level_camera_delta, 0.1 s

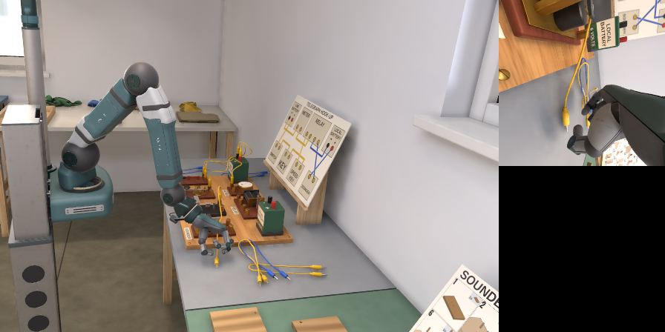R -44 722 1200, 25 79 -56, 93 -3 37, 13, tips 18 27 106, 18 67 108, 6 43 74. Base. Camera 755, 2 33 94, 100 -7 0

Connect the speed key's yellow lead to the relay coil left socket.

R500523500500500500501t500500500i500500500m500500500 B500500500
